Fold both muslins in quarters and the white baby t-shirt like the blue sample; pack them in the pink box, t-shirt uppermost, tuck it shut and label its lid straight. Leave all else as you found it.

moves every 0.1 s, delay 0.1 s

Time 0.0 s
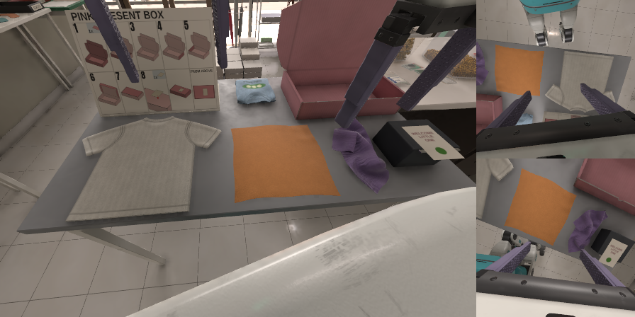C552 R557549312500600500595500533128e620501275 L475535323500600500406500467128e433481262 E480552

hold
E502490
E506465
E512434
E515412
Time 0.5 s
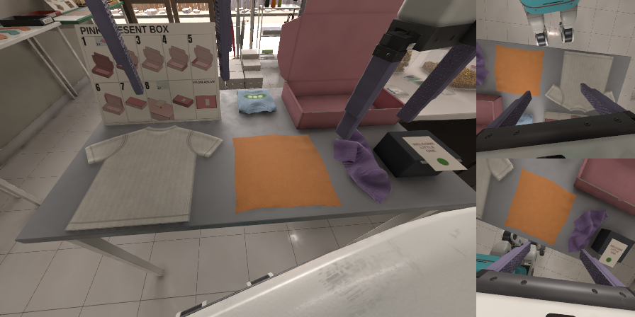C545 R559551310500600500595500531128e620503271 L477537322500600500405500469128e434483262 E482545

E516410
E512431
hold
hold
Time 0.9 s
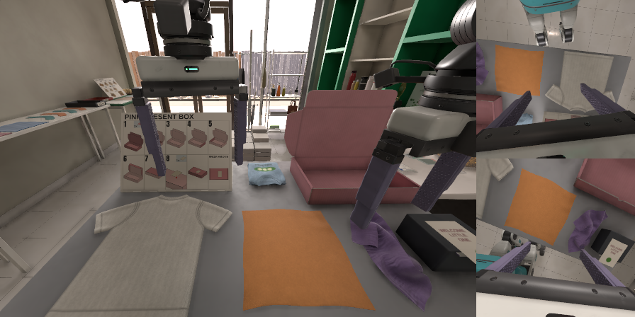C526 R563557304500600500597500525128e623510262 L482544321500600500403500475128e435490264 E485526

hold
hold
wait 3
B501500497
B502500488
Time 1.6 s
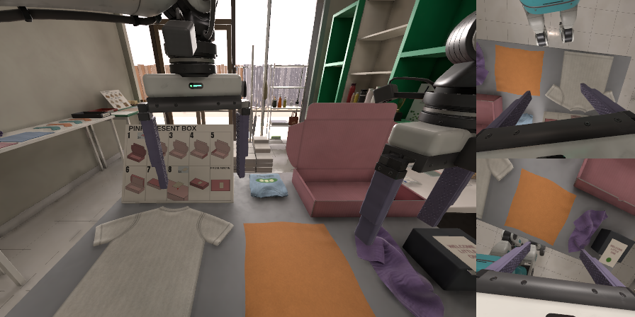C525 R564558304500600500597500525128e623510262 L482544321500600500403500475128e436490264 E485525

B504500476
R501500500 L501500500 B507500464
B510500453
B512499443
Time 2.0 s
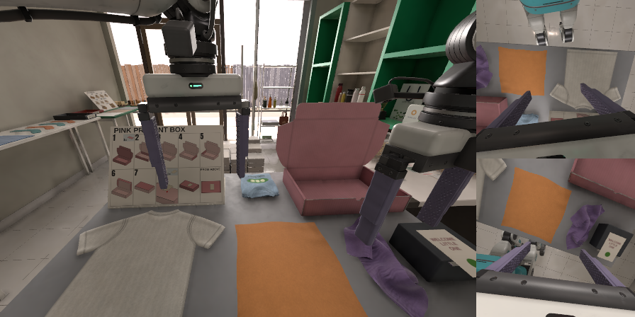C525 R564558304500600500597500525128e624510260 L483544321500600500403500475128e437490266 E485525

R501500499 L501500500 B513499435
B513499430
L501500500 B514499427
R500500500 B515499425
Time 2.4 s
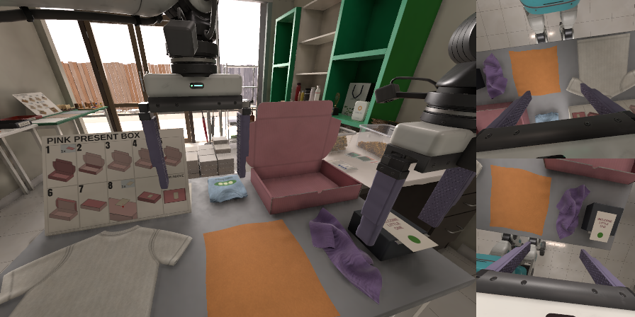C525 R564558303500600500597500525128e624511259 L483544321500600500403500475128e437490267 E485525

B515499426
B514499430
B512499435
B511499442
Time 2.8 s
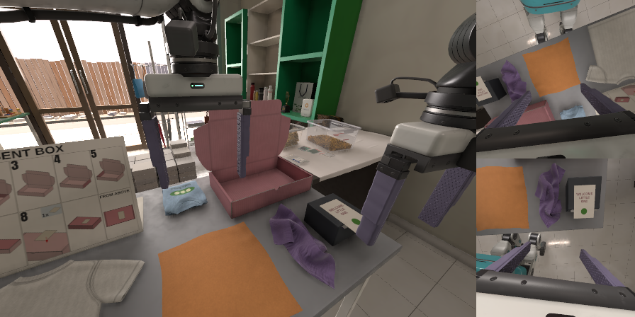C525 R564558303500600500597500525128e624511259 L483544321500600500403500475128e437490266 E485525

B509500451
L499500500 B507500462
R499500500 B505500474
B503500487
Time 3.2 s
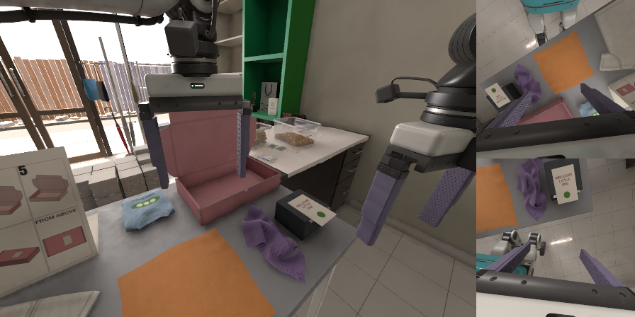C525 R564558303500600500597500525128e623511261 L483544321500600500403500475128e436490265 E485525

R499500501 L499500500
hold
hold
R500500500
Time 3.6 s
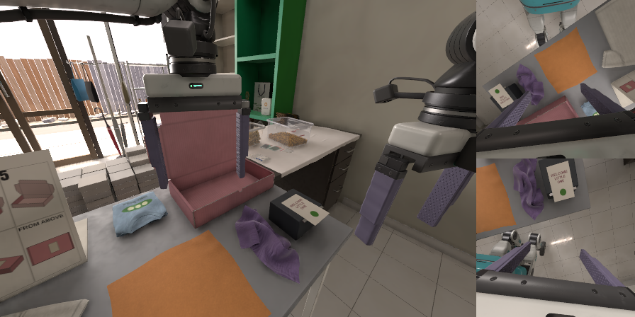C525 R564558304500600500597500525128e623510262 L482544321500600500403500475128e436490264 E485525

hold
hold
R500498500 L500498500
R500492500e500492500 L500492500e500492500
R500484500e500484500 L500484500e500483500
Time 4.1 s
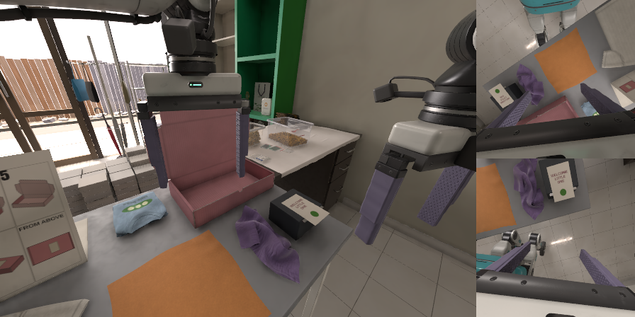C525 R564557304500600500597500525128e622510262 L482544321500600500403500475128e436490264 E485525

R500478500e500479500 L500478500e500479500
R500474500e499477499 L500474500e502479500
R500477500e499478499 L500477500e501480500
R500480500e500480500 L500480500e500480500
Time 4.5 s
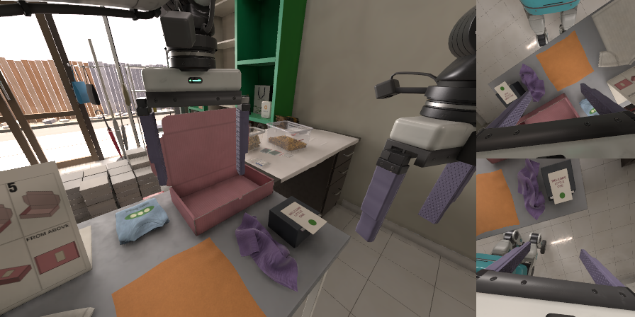C525 R564556304500600500597500525128e622509261 L482542321500600500403500475128e436490264 E485525

R500480500e500480500 L500480500e500480500
R500480500e500480500 L500480500e500480500
R500482500e500481500 L500482500e499480500
R500487500e502483501 L500487500e498480500
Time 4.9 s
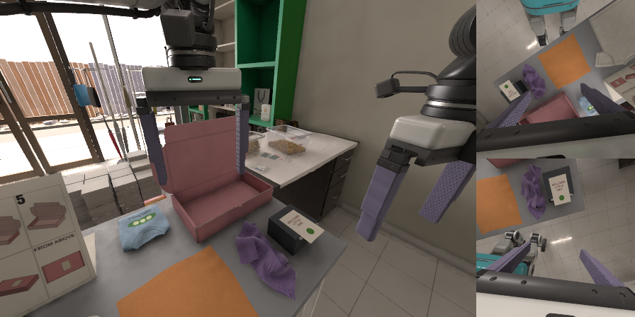C525 R564556304500600500597500525128e622509262 L482542321500600500403500475128e436490264 E485525

R500494500e502491501 L500494500e498488500
hold
hold
hold
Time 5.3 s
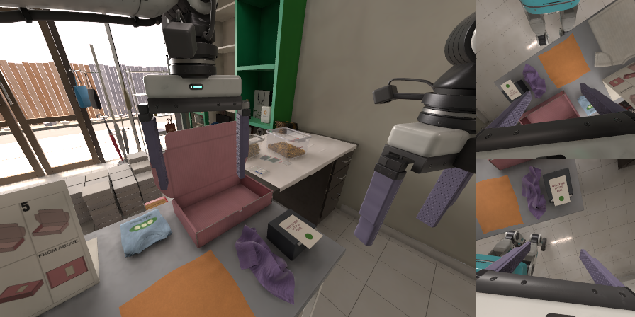C525 R564558304500600500597500525128e623510262 L482544321500600500403500475128e436490264 E485525

hold
E501502
E513516
E536545
E563578
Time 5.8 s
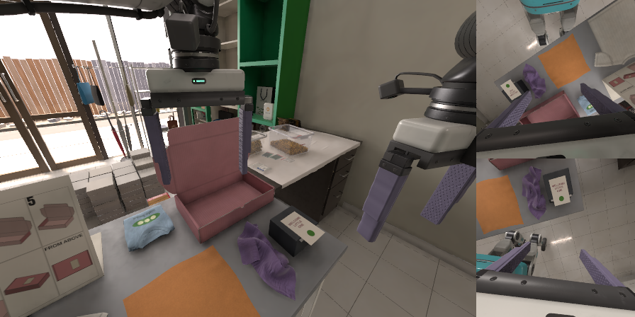C529 R567556300500600500598500520128e624509255 L487543322500600500402500480128e437489267 E488529

E583603
E590611
E581599
E557570
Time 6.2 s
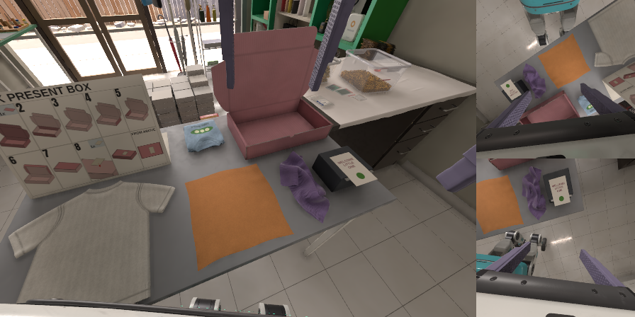C555 R588548275500600500599500483128e625500212 L521534323500600500401500516128e455480290 E509555

hold
hold
hold
hold
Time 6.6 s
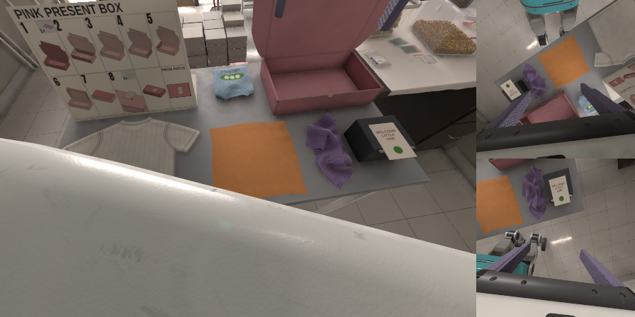C562 R592546266500600500596500473128e622498201 L530532322500600500404500527128e461478296 E515562

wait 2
L500500500500500500460
L499501500500499500460
L499502500500498500460
L497504501500497500500
L495506501500496500500
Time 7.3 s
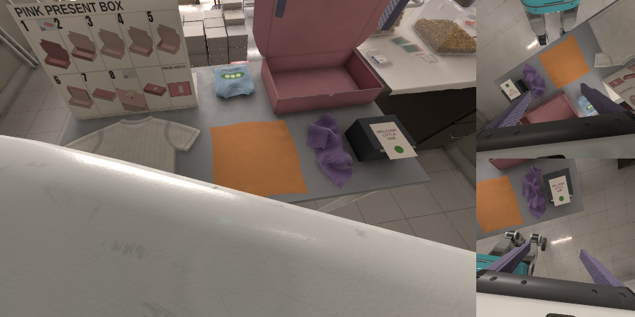C562 R592546266500600500596500473128e622498201 L530533322500600500403500525122e460478296 E515562

L494508502500494500460
L493510502500491500460
L491513502500490500460
L489514503500489500480
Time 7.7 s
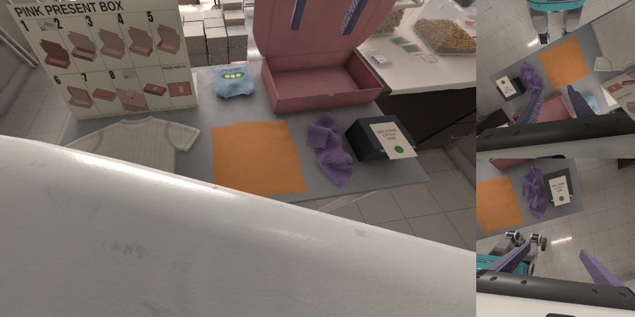C562 R592546266500600500596500473128e622498201 L527537323500600500401500514039e456478298 E515562

L488517504500487500500
L487519504500485500500
L485520504500484500500
L485521504500483500500e487497500
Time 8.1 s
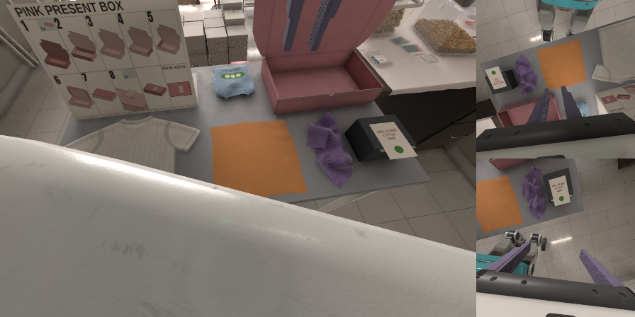C562 R592546266500600500596500473128e622498201 L521545324500600500400500493030e450477299 E515562

L485521505500483500500e488497500
L485521505500483500500e488499501
L484522505500483500500e489500501
L484522504500483500500e490500500
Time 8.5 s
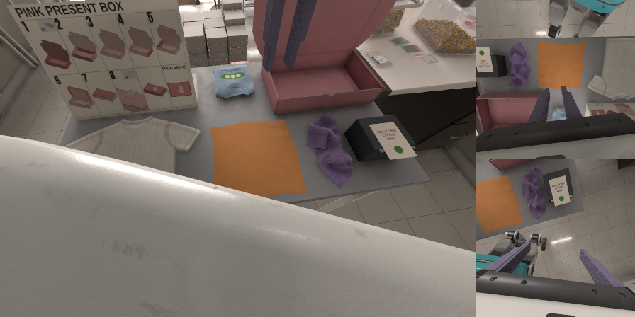C562 R592546266500600500596500473128e622499201 L515555327500600500406500467030e445477299 E515562

L485521504500483500500
L485521504500484500500e489504505
L485522505500484500500e486507509
R500500500 L484522505500483500500e486510511
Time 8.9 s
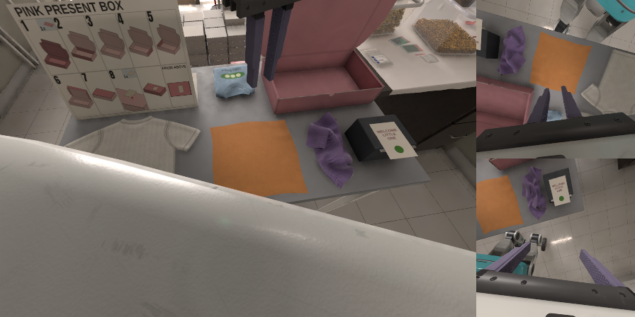C562 R592546266500600500596500473128e622498201 L508564329500600500417500444030e440478302 E515562

L484522504500483500500e485511510
L485522504500483500500e486512510
L485522505500483500500e486512510
L485522505500483500500e486513510
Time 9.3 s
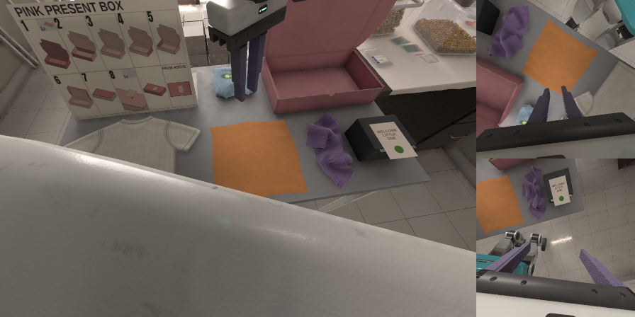C562 R592546266500600500596500473128e622498201 L501574330500600500435500424030e433484306 E515562

L484522504500483500500e486513509
L484521504500483500500e486514509
L485521504500483500500e486515509
L485522504500483500500e486516508
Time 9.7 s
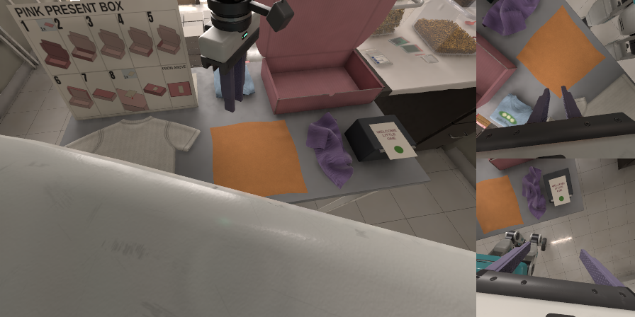C562 R592546266500600500596500473128e622499200 L494584333500600500457500410030e427490310 E515562

L484522505500483500500e486517507
L484522505500484500500e486517507
L485521504500484500500e486518507
L486519504500485500500e487518506
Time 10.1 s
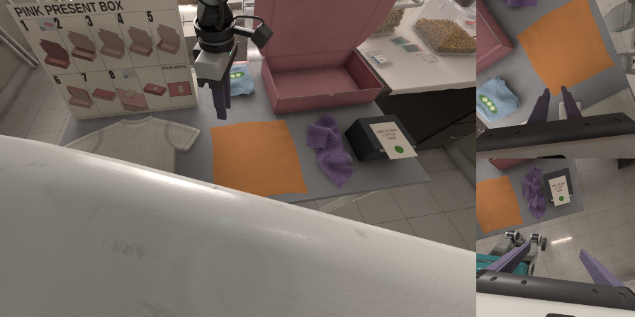C562 R592546266500600500596500473128e622498200 L487594335500600500481500402030e421498313 E515562

L488517503500486500500e488518505
L489516503500488501500e489517505
L490514503500490501500e490515504
L492511503501491500500e492511502
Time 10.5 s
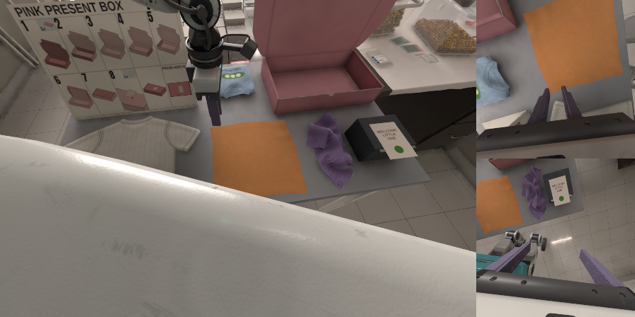C562 R592546266500600500596500473128e622498200 L482602336500600499501499400030e416505316 E515562

L494509502501493500500
L495507501500495500500
L497505501500496500500
L498503501
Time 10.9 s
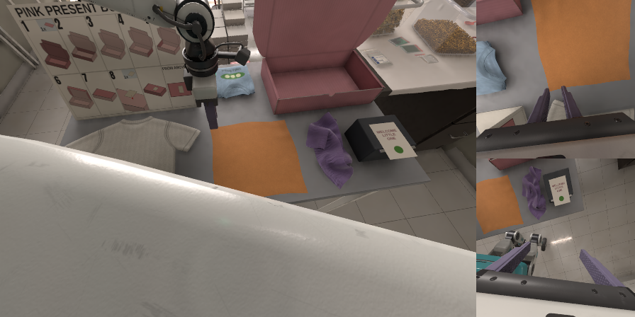C562 R592546266500600500596500473128e622499200 L479605337500600500512500401030e414507316 E515562

hold
hold
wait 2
R501500500501501500500
R503500501502502501500
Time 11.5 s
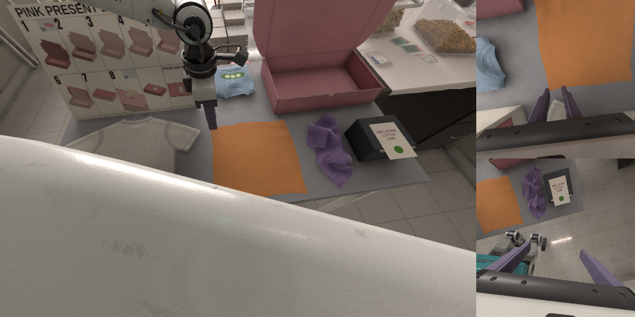C562 R592546266500600500596500473128e622499200 L479606337500600500513500401030e414508316 E515562

R505500502502504502500
R506499503503506503500
R507499503505508504500
R509500504506509505500
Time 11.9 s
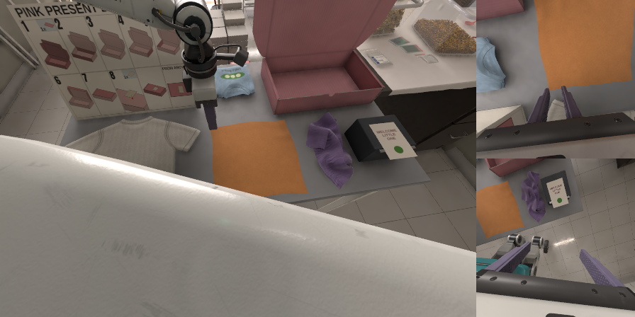C562 R594546267497600505594505466128e624505198 L479606337500600500512500401030e414507316 E515562

R510502505506510506500e506522492
R510502506506511507500
R510502508506511508500
R510504510506512509500
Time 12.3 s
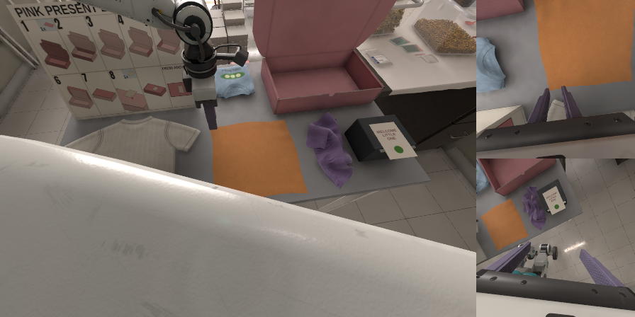C562 R599546270488598516586518453128e628516196 L479606337500600500512500401030e414507316 E515562

R509505512507512510500
R506506515507512511500
R504506518506512512500e504538510 Le500500500
R500506521505511513500e503540517
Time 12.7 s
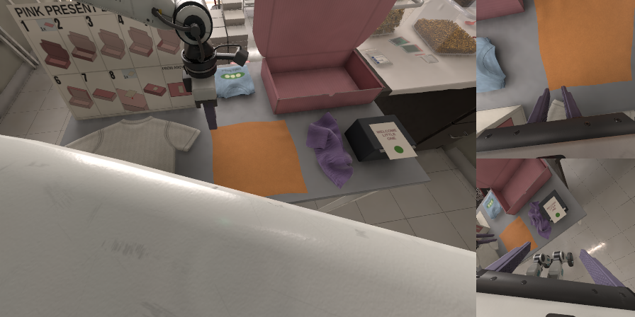C562 R602549276476593529571537440128e630534198 L479606337500600500512500401030e414507316 E515562

R495506525505509513500e501541526
R491506528504508514500e499539529
R485503532503507514500e496537536
R479500535502506514500e493533544
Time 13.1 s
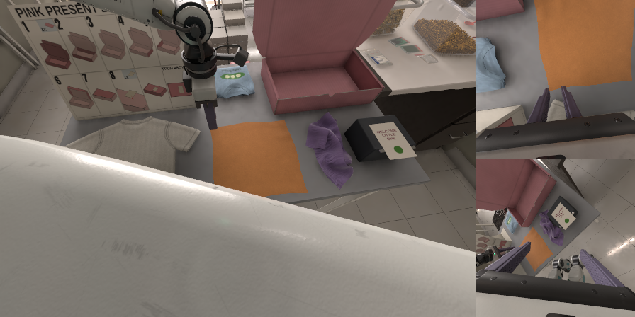C562 R599551287462584539553555435128e630551212 L479605337500600500512500401030e414507316 E515562

R473497538501504513500e489529550
R466496540500502512500e485522554
R457495541497501511500e482514556
R448498540493501509500e479505558
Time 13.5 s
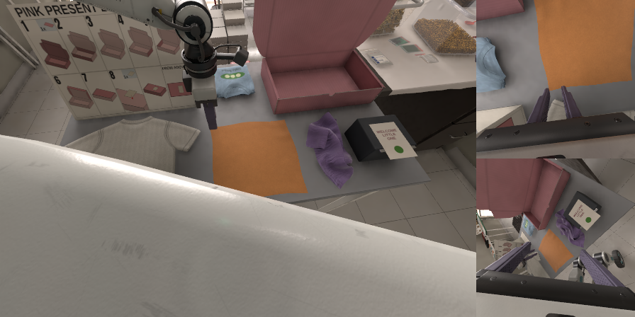C562 R586550304448575542538563433128e624561236 L479606337500600500512500401030e414507316 E515562

R445504537489500505500e478497554
R448511530486501502500e480491544
R454517522485502499500e482489535
R460522517486503496500e484488529
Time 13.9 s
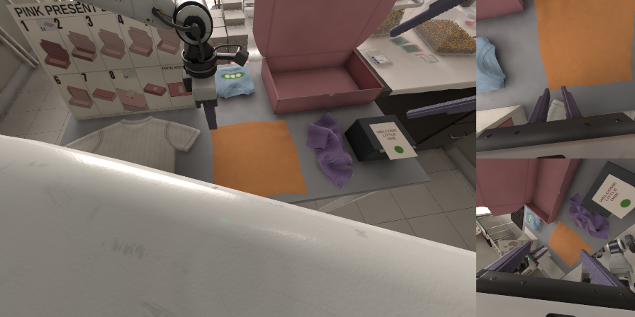C562 R563553319444578527533551421128e615557257 L479606337500600500512500401030e414507316 E515562

R465525514486504494500e486487524
R470527511487504492500e486485522
R475527510488505491500e486485520
R479526508490506490500e486486518
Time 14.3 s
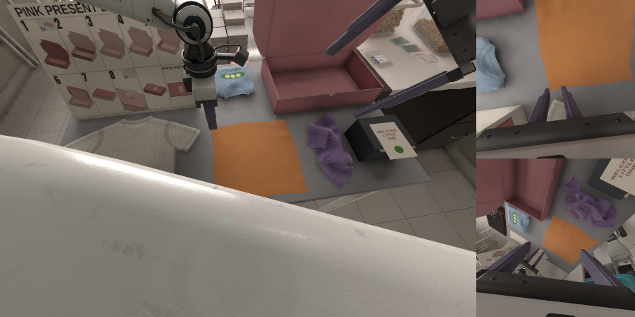C562 R548564326454588512533530410128e608550268 L479606337500600500512500401030e414507316 E515562

R484524507492506489500e487484516
R488523506493506488500e487483515
R491521506494507488500e488483513
R495519506496507488500e487487512
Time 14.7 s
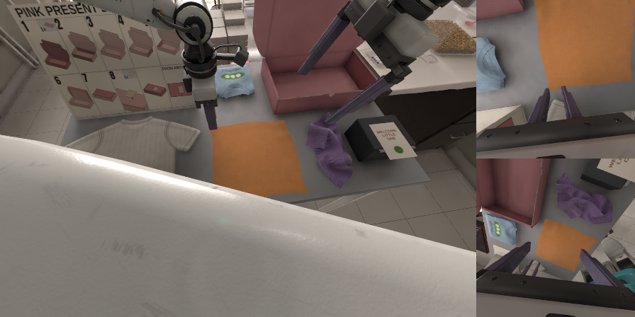C562 R541574329471596503528512405128e602543275 L479606337500600500512500401030e414508316 E515562

R498517505497506489500e488488510
R500515504498506490500e490488508
R502513504499506491500e493488506
R503511504499505492500e492490506
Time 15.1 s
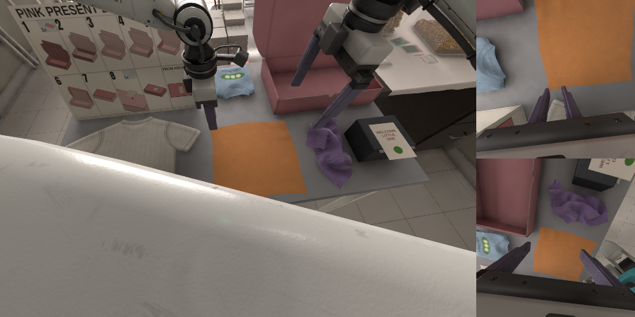C562 R540582331488599501519503402128e597538279 L479606337500600500512500401030e414508316 E515562

R503508504499504493500e493491505
R503506503500503494500e495493503
R503504502500502496500e497495502
R502502502500501497500
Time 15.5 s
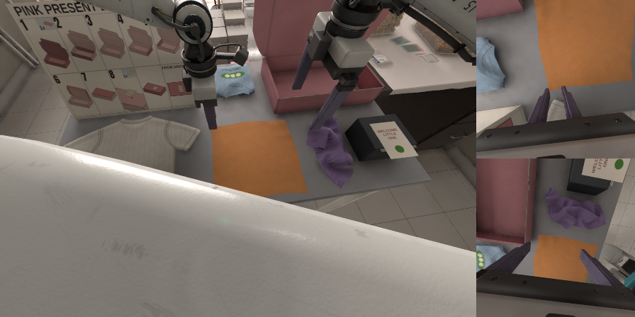C562 R542585332498600500514500401128e594534281 L479605337500600500512500401030e414507316 E515562

hold
hold
hold
R499501501500500500460
R498504503500500500460
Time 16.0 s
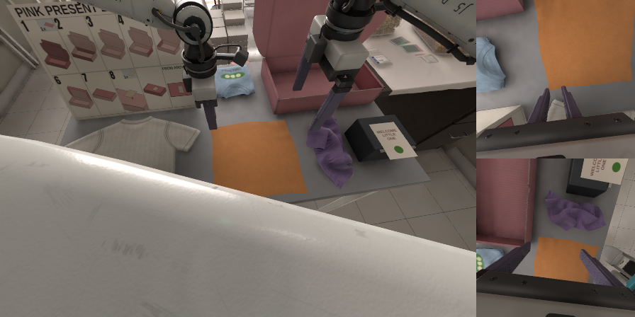C562 R542586333500600500513500401128e594534281 L479606337500600500512500401030e414507316 E515562

R496508506500500500460
R495512509501500500460
R494515511501500501460
R494516510500500501460
